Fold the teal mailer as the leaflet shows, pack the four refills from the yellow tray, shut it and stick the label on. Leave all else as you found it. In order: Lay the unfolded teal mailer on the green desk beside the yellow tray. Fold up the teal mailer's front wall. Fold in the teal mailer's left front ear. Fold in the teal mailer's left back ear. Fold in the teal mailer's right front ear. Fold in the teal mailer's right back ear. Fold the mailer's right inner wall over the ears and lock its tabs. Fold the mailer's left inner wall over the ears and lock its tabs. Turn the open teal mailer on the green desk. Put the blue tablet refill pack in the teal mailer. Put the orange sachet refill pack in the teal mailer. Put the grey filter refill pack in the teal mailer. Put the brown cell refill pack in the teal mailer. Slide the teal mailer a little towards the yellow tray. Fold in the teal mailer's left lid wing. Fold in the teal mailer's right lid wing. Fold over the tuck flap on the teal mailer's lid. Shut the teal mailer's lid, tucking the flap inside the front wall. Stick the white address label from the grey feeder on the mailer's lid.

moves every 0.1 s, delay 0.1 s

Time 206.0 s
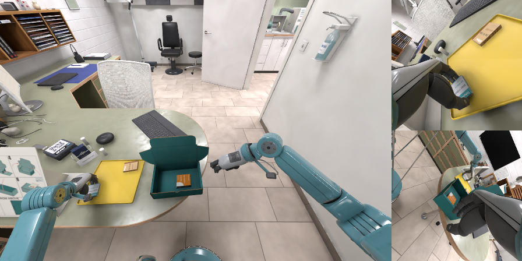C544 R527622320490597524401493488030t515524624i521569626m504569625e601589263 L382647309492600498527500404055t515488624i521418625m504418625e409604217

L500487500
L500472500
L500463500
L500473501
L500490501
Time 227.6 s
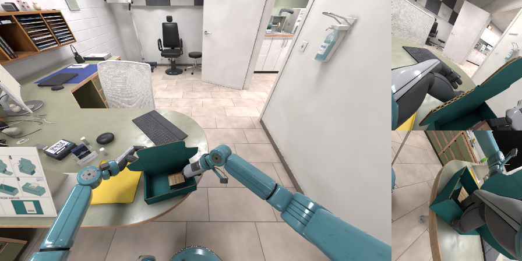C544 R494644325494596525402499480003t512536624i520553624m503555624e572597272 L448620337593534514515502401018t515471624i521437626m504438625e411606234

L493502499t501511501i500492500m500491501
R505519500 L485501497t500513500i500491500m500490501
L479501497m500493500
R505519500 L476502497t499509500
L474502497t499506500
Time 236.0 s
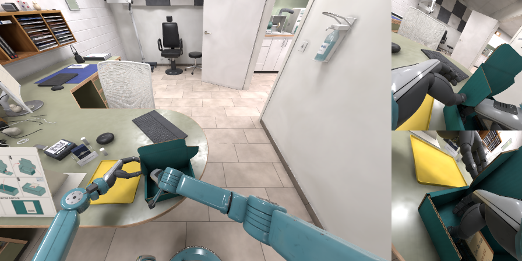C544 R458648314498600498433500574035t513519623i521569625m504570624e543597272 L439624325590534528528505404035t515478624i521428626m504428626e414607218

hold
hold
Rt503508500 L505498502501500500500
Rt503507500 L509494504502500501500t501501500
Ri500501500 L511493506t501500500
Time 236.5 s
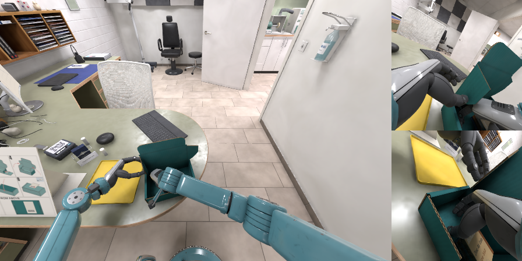C544 R458648314498600498433500574035t513519624i521568625m504570624e543597272 L441624325590534528528506404039t516482625i521428626m504428626e414607218

L510493508501500500500
L511495508t501498500
L512497507t501497500i500504500m500503500
L509499505t500499500i500506500m500505500
Rt503508499i500499500 Li500506500m500505500
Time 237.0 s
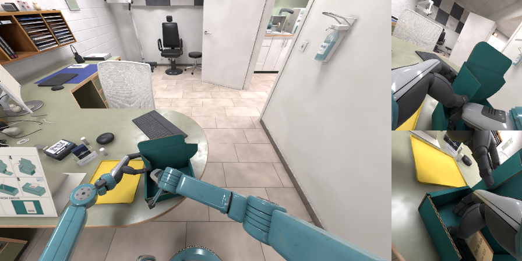C544 R458648314498600498433500574035t513519624i521569625m504570624e543597272 L447620328590534528527508404036t515481624i521430626m504429626e416608220

Li500506500m500506500
Li500506500m500506500
Li500506500m500506500
Rt503509500 Li500507500m500506500
Rt503510500i500499500m500499500 Li500501500m500506500
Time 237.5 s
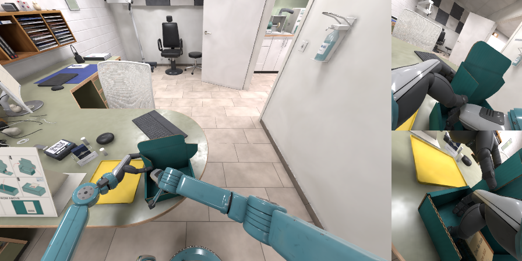C544 R458648314498600499433500574035t513519623i521569625m504570624e543597272 L447620328590534528527508404029t514481624i521438626m504438626e416608220

Ri500498500 Li500500499m500506500
Ri500499500 Lt501493499i500506498m500502499
Rt503508499 Lt502482497i499513496m500504497
Rt503507500i500501500m500501500 Lt503472493i499518494m500507495
Rt502505500i500502500 Lt503472492i499518493m500509496
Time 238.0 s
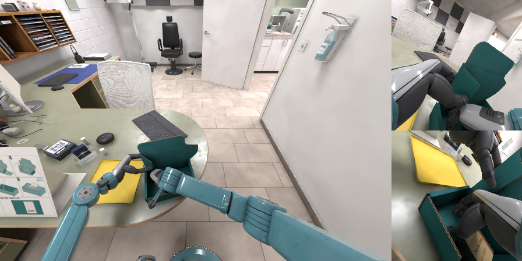C544 R458648314498600498433500574033t513520624i521568625m504570624e543597272 L447620328590534528527507404017t515475624i521444625m504443625e416608220

Li499517493m500509496
Rm500501501 Lt501487496i498516494m500508498
Rt502506500i500501500 Lt501486495i497516493m501508497
Rt503508500i500500501m500500501 Lt501483494i496516493m501509497
Lt501479493i494514494
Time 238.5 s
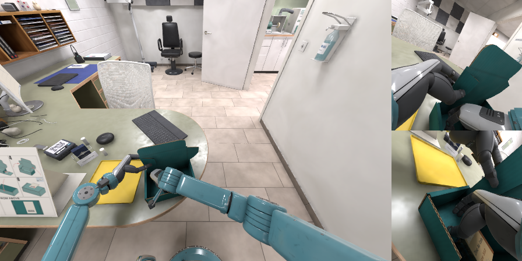C544 R458648314498600498433500574034t513520624i521569624m504570624e543597272 L447621328590534528528507404002t516467623i525452624m505449623e416608220

Ri500499500 Li495515494m500507498
Rt502507500i500501500m500501500
Rt502506500m500502500 Li498517492
Rt502505500i500502500
Rt502504500 Lt501485495i497512494m500506497
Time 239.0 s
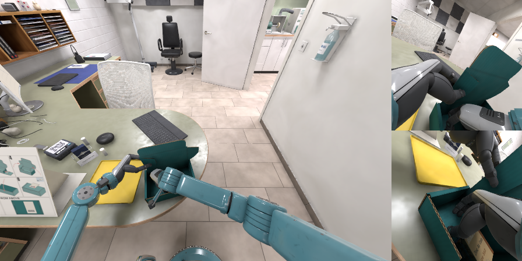C544 R458648314498600498433500574034t513520624i521569625m504570624e543597272 L447620328590534528528507404001t515467623i522451625m505450624e416608220

Ri500502500 Lt500495498i499504498m500502499
Rt503506500i500501500 Lt500501500i501499500m500499500
Rt503508500i500499500m500500501 Li504499500m500498500
Lt500502500i501498500m500498500
Rt503509499 Lt500502500i501498500m500498500
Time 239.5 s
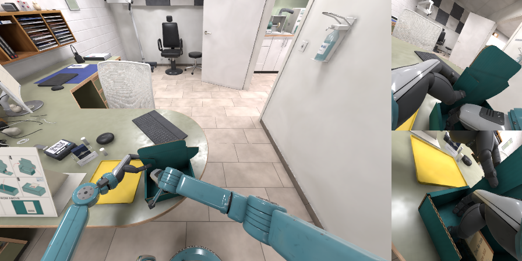C544 R458648314498600498433500574034t513520624i521569625m504570625e543597272 L447620328590534528527507404007t515469623i522448625m504447625e416608220

Lt500504500i500494500m500493500
Rt503508500 Lt500504501i500489500m500490500
Rt503507500i500501500 Lt500504501i500487500m500490500
Rt503506500m500501500 Li499490499m500495501
Ri500502500 L498501501t501505500i499494499m500496500
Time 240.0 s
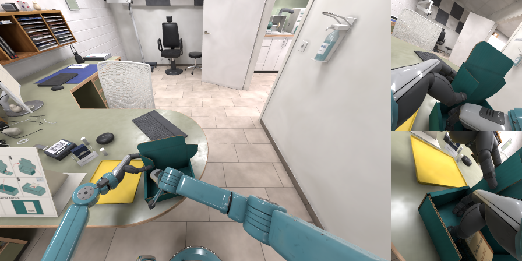C544 R458648314498600499433500574034t513520624i521569625m504570625e543597272 L447621328590534528527507404025t515475624i522435625m504436625e416608220

L492501498t501511500i499493500m500492500
Rt503507500i500500501 L485501496t501512500m500492500
Rt503509499i500498500m500499500 L479501495t500510500
Rt503510499 L476501494t500503500
Rt503509499 L474501494t500497500
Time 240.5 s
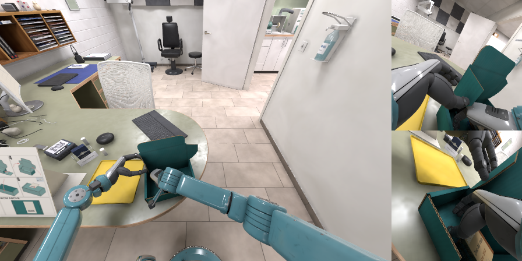C544 R458648314498600498433500574034t513520624i521569625m504570624e543597272 L440620325590534528528507404045t515488624i521428625m504428625e413606218

Rt503508500i500499500 L475501494t500494500
Rm500501501 L484501497t500493500
Rt503507500i501500500 Lt500494500
hold
Rt502506500i500501500 L499501502
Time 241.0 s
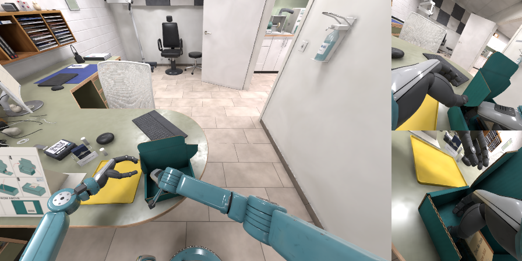C544 R458648314498600498433500574034t513520624i521569625m504570625e543597272 L433620323590534528527507404037t516480624i521428625m504428625e410605216

R504516500t502505500 L499501499500500501500t500498500i500502500m500503500
R505506500e507501502 L500501484501502509500t499496500i500504500m500505500
R505493500i500501500e511495511 L501500468502504517500t499496500i500504500
R503470500e514483525 L504499464503505521500t500499500i499500500m499500500
R504451499501500503500t501498500i500503500m500502500e517479527 L508499468503506522500t501493498i500504499m500502499
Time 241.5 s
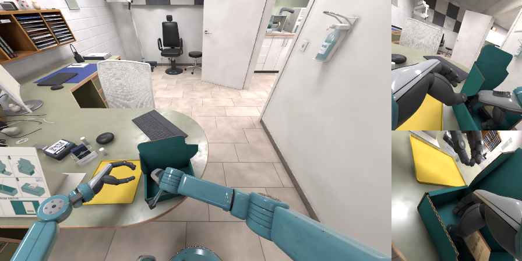C544 R459643314498600499434499575031t515524624i521570625m504571625e547593276 L434621312582551526521515403029t515476624i521431625m504432625e408601205

R524455502499502511500 L510500475503507523500t500498500i500501500m500501500
R534471503498502515500t500497501i500502501 L509501483502506518500t500495500i500503500
R524489501499501510500 L506501492501504509500t500491498i500506499m500503499
R507498500 Lt500501500i500499500m500499500
R499501500 L499501500i500498501
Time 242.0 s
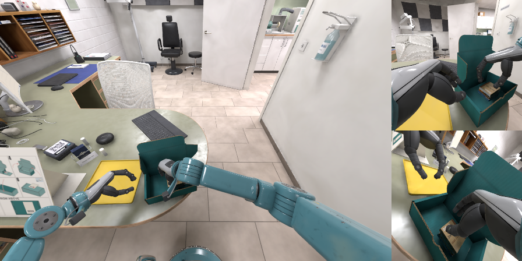C544 R468629314482598499436489576036t515521625i521572626m504573625e563593278 L436622304569570522509522403017t516468623i521436624m504434624e406597199

Lm500498501
Lt500503501
R501498500500500501500 L501500499500500501500
R503492501499500503500 L501500498500500502500
R513488502497501507500 L505500495500502506500
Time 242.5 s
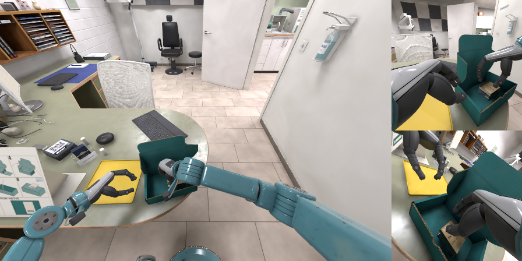C544 R468628314481598498436489576036t515521625i521572626m504573625e564593278 L437622304568570522508522403027t515474624i521432626m504432625e406597198

R534487506493503517500 L510501490501504514500
R552491509490504525500 L515501488502506520500
R561495513488505529500 L518501489502507522500
R558499514488506528500e563484478 L519502493501507522500
R547501516487507523500 L518503498499506519500
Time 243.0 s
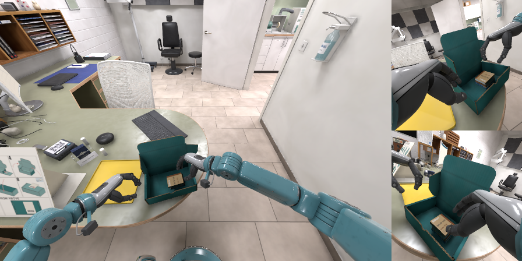C544 R491623319443581485449479583036t515521625i521572626m504573625e593590269 L443623299543589518490524403027t515474624i521432626m504432625e408597197

R538503516486507518500 L518503502497504516500
R532504518485507516500e518489496 L518503505496503516500
R529505523485508515500e503507489 L519503507496504516500
R525506526485507516500 L520505508495504517500
R517506533486506516500 L521508512495504518500
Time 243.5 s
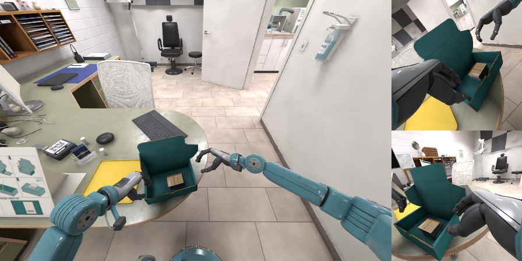C544 R507624329420555477466490593036t515521625i521572626m504573625e600588265 L452625301515598509478512403027t515474624i521433626m504432625e415605210

R508506544487505514500 L520512516496504520500
R496506551490504511500 L515518520499503519500
R486504551493503508500 L508525521503501516500
R476503542495502505500 L502533520505500511500
R468503532 L498539517
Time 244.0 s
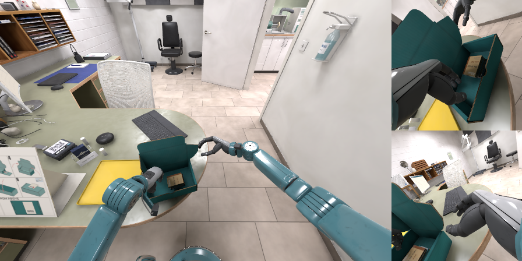C544 R503625353409534474472500596036t515521625i521572626m504573625e576591278 L457636311485599509472505404027t515474624i521433626m504432625e423610223

R472503520 L496536511
L496525506
R498501502 L498514501
L499507500
L499504500
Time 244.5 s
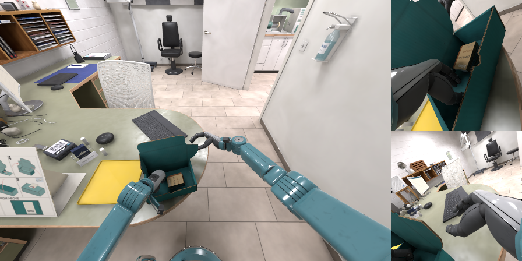C544 R496626358409534474473500596036t515521625i521572626m504573625e566588283 L456647314485598510472505404027t515474624i521433626m504432625e423610223

hold
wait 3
L499505500
L499508500t499499500
L499511500
L499513500
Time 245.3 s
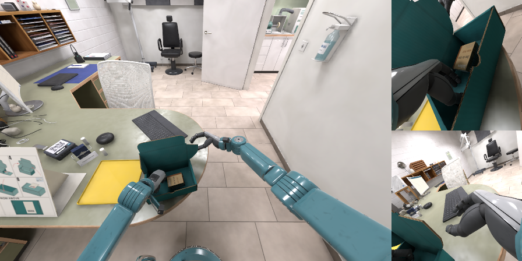C544 R496626358410534474473500596036t515521625i521572626m504573625e566588284 L457648315485598510472506404027t514475624i521433626m504432625e423610223

L498515500t501498500
Lt502498500
L496515499t503497501
Lt504497501
hold
Lt505497500
hold
R499501495501499500500 L497516500t506497500
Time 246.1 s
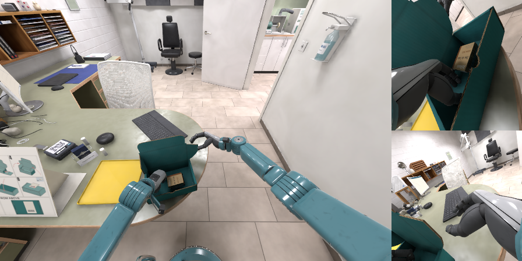C544 R496626358409534474473500596036t515521625i521572626m504573625e566588284 L457648315485598509472505404027t513474624i521432626m504432625e423610224

R497501485502499500500 L497516500
R499501481502499500500
R502501484e519508486 Lt507496501i500500499
R502501485e517505488
R501501483e516506487
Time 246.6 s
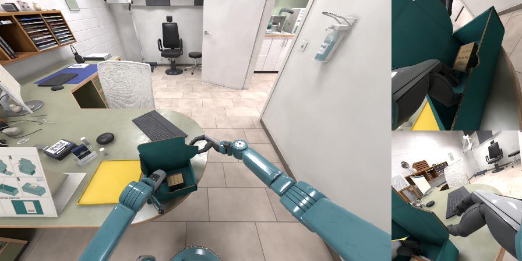C544 R496626351410535474472497596035t514522625i521572626m504573625e575593277 L457648315485598510472505404027t513475624i521433625m504432625e423610224

R497500482500500501500t501499500e515507486 Lt508495500
R493499482t502497500
R488498484t503495500 Lt508495500i500500501
R485496487t503493501
R484494491t504492501 Lt509495500
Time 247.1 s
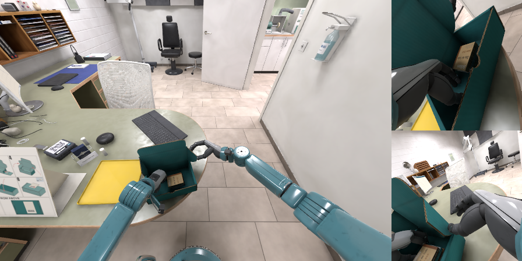C544 R494625342410534475472497596031t513526623i521572626m504573625e580595271 L457648315484598509472504404027t514475625i521433625m504432625e423610224

R485492496t504492501
R486492500 Lt509494500
R486493502
R486494502
R485496500t502498500i500498499
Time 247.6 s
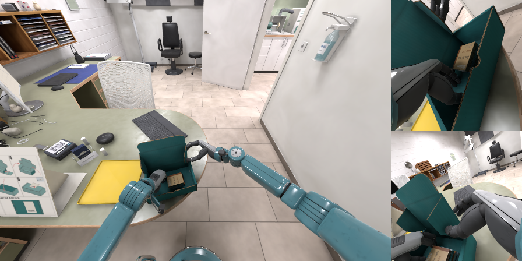C544 R487621340410534474471497596040t515517624i521572626m504573625e580594273 L456648315484598509472505404027t514474625i521433626m504432625e423610224

R487499499t500501500i500494499m500495500 Lt509494500
Ri500494500 Lt510494499
Rt499501500m500495500
Ri500496500m500495500
Ri500495500m500495500
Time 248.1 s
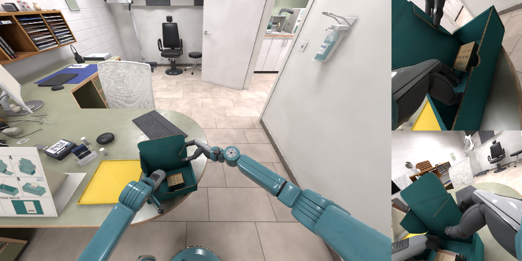C544 R484620339410534474471497596034t515517624i521566626m504568625e578594274 L456648315484598509472504404026t515474624i521433626m504432625e423610224

Ri500495500m500495500
Ri500495500m500495500
Ri500495500m500495500
Ri500494500m500495500
R499501502i500500499m500495500
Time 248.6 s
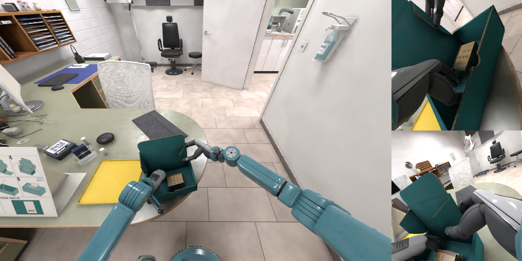C544 R484620339410534474472497596028t515516624i521560626m504560625e579594274 L456648315484598509472504404026t515474624i521433626m504432625e423610224

Rt500503500i500499499m500499500
Rt501515498i499492497m500498498
Rt502525495i499485495m500495497 Lt510494500
Rt503530492i499482493m500491496
Rt502522494i499484493m500493497
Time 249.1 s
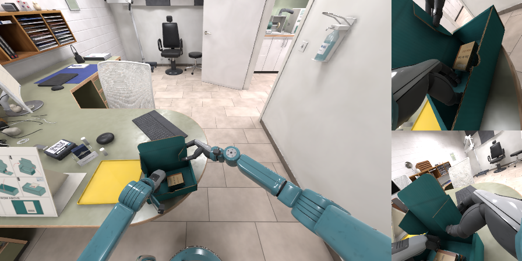C544 R483620339410534474471497596011t515528623i521554624m504556624e578594274 L456648315484598509472505404026t515474624i521433626m504432625e423610224

Rt501516495i499483493m500492497
Rm500493498
Rt501515495i499483493m501492498 Lt510494499
Rt502518494i500482492m501492497
Rt502519494m501491497
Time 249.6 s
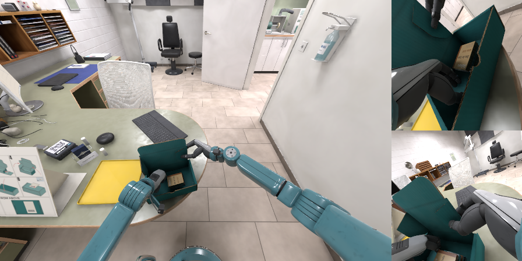C544 R483620339410534474472497596001t515533622i521549624m504551624e578594274 L456648315484598509472505404026t515474624i521433626m504432625e423610224

Rt501513497i498488495m500494498
hold
Rt501516495i500486494m500494497
Rt502518494i502484493m500493496
Rt501509498i501492497m500497499
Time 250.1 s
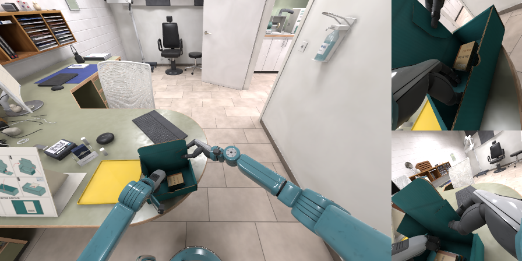C544 R484620339409534474472497596001t514532623i519548624m504550624e579594274 L456648315484598509472505404026t515474624i521433626m504432625e423610224

Rt500499500i498500499m501500500
Ri498502500m501501500
Rt500498500i499503500m500502500
Rt500498500m500502500
Rt500497500i499504500m500505500
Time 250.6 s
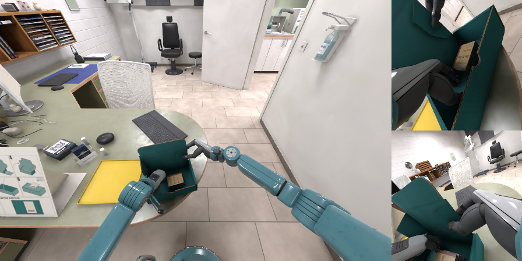C544 R484620339410534474472497596007t515529624i517551625m504552625e579594274 L456648315484598509472504404026t515474624i521433626m504432625e423610224

Rt500497500i500511500m500509500
Rt501498500i501514500m500509500
Rt501499501i503510500 Lt510495500
Rt501498501i502504501m500504500
R504501503t501492500i503506500m500508500
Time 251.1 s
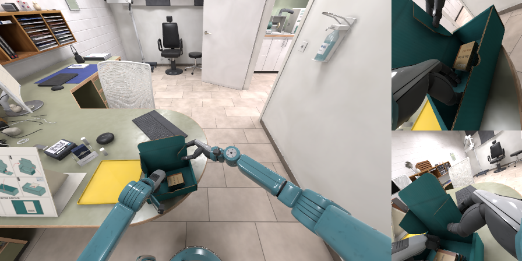C544 R484620339410534474472497596023t515525624i519564625m504562625e579594274 L456648315484598509472505404026t515474624i521433626m504432625e423610224

R512501504t501488500i502508500m500510500
R519501506t501489499
R522501508
R525501509t500501500
R525501509t500504500
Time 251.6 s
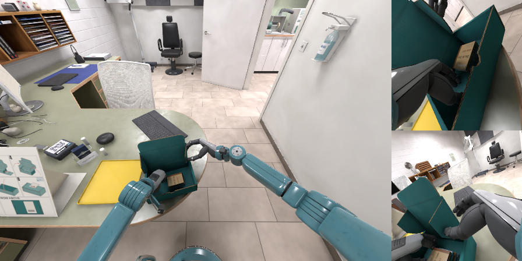C544 R492620341410534474472497596044t516513624i521572625m504572625e583594272 L456648315484598509472505404026t515474624i521433626m504432625e423610224

R519502507t499506500
R509502505t499506500 Lt509494500
Rt500505500
hold
hold
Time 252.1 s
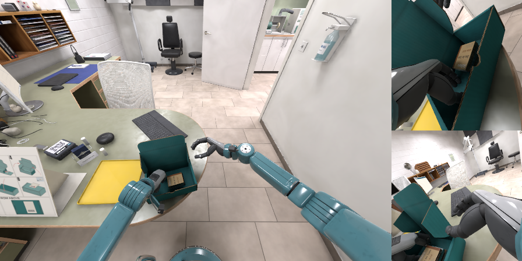C544 R498620343410534474472497596037t515520624i521572625m504573625e584593272 L456648315484598509472505404026t515474625i521433626m504432625e423610224

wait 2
R499502503
hold
R499502503
Lt509495499
hold
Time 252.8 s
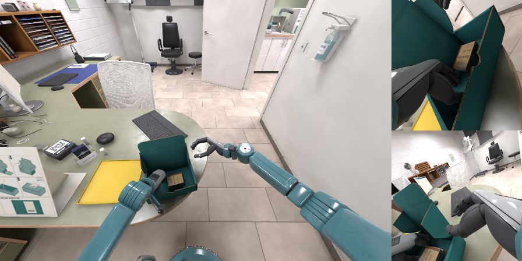C544 R498621344410534474472497596036t515521624i521572625m504573625e583593272 L456648315484598509472505404026t515474625i521433626m504432625e423610224

R499500502m500499500
R495480502501500494500t500502500i500499500e518481512
R490455501502500488500t500499500i500500501e534456528
R488441500503500485500t500503500i500498500m500499500e535439536
R488440499503501485500t500499500i500500501e522439533
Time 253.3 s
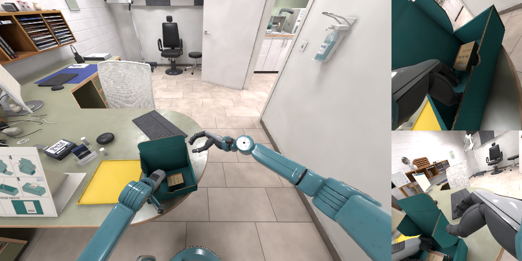C544 R495605343415547476471498596035t515521624i521572626m504572625e594578282 L456648315484598509472505404026t515474624i521433626m504432625e423610224

R485445499502501485500t500503500i500497500
R482452499502501485500t500500501i501500500
R477468497502501488500i500500499
R472484496501500492500i500498500
R471503495t500506500i500495500m500496500
